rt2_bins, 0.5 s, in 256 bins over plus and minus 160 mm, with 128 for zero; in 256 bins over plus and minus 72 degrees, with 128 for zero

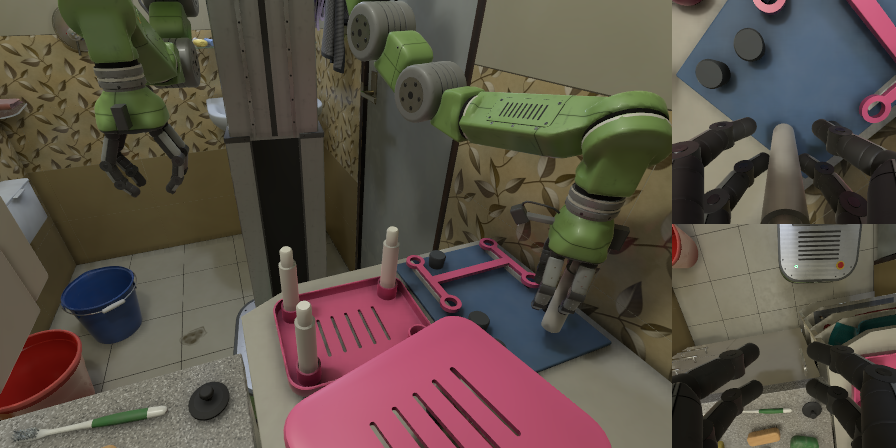R 335 -201 232, 0 0 -100, 0 100 0, 39, tips 18 -28 147, 18 27 146, -18 27 146, -18 -27 146. L 572 401 100, 0 0 -100, -77 63 0, 46, tips 18 31 146, 18 -31 146, -18 -19 150, -18 20 150. Base. Camera 901 2 487, -82 15 -55, 18 98 -1

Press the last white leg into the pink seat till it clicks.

0 128 127 128 128 128 128 174 128 128 128 128 128 128 128 128 128 128 128 128 118 40 163 128 128 128 162 128 128 128 128 128 128 128 128 128 128 128 128 128 128 128
